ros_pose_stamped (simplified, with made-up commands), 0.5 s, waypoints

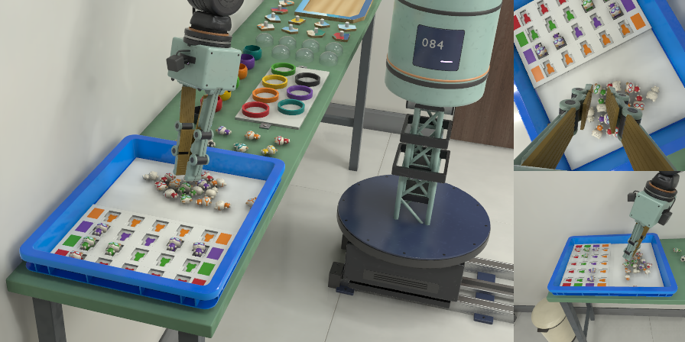R 951 -408 85, 30 -6 -95, -56 -82 -13, 26. Camera 2162 66 847, -83 -23 -51, -28 96 3
pose: {position: {x: 0.9509, y: -0.4081, z: 0.0845}, orientation: {x: -0.942, y: 0.298, z: -0.153, w: 0.018}}
gripper: {position: 0.0261}

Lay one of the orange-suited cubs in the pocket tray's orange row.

pose: {position: {x: 0.8795, y: -0.3556, z: 0.0603}, orientation: {x: -0.907, y: 0.417, z: -0.053, w: -0.019}}
